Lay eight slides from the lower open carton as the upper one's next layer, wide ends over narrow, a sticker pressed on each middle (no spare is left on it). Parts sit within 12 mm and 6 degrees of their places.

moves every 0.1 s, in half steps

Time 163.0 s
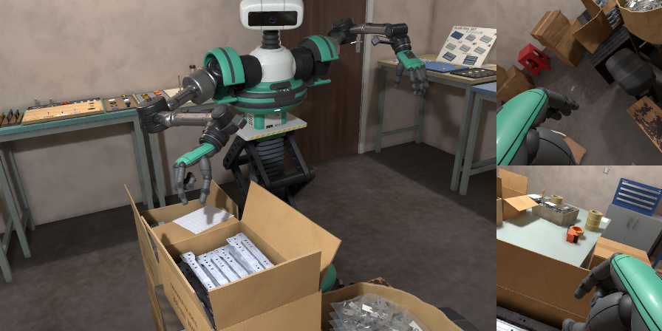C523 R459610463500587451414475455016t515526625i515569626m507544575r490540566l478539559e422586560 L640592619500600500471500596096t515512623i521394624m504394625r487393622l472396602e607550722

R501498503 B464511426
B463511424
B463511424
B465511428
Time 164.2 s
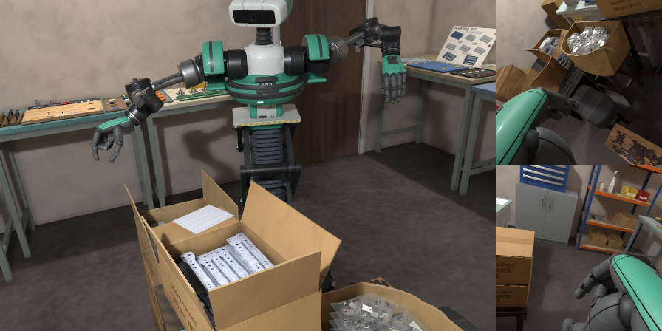C523 R388610532480587455403475493016t515526625i515569626m507544575r490540566l478539559e394585636 L617592601500600500512500599096t515512623i521394624m504394625r487393622l472396602e629550708

hold
hold
hold
hold
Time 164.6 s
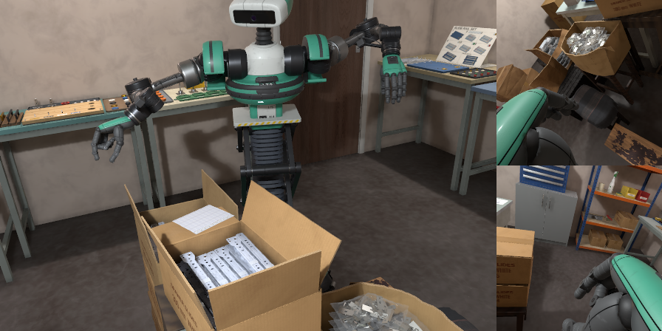C523 R389610532480587455403475493016t515526625i515569626m507544575r490540566l478539559e394585635 L617592601500600500512500599096t515512623i521394624m504394625r487393622l472396602e629550708

R504504500t500501500i500499500
R527528498503496499500
R553554497506492496500
R575578496507490494500
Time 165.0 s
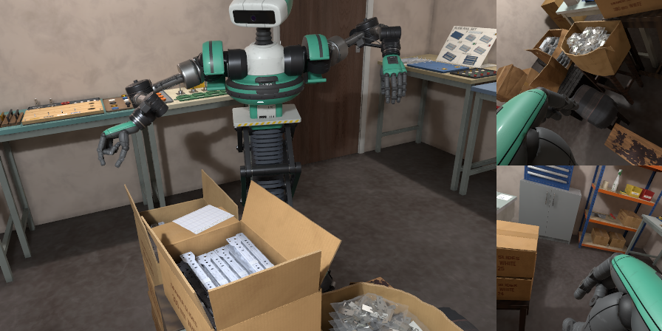C523 R394616532483588457403476490014t515526625i515568626m507544575r490540566l478539559e395588634 L617592601500600500512500599096t515512623i521394624m504394625r487393622l472396602e629550708

R588592495509488493500
R595602495512486492500
R595602495512486492500
R592604496512486492500e536542476
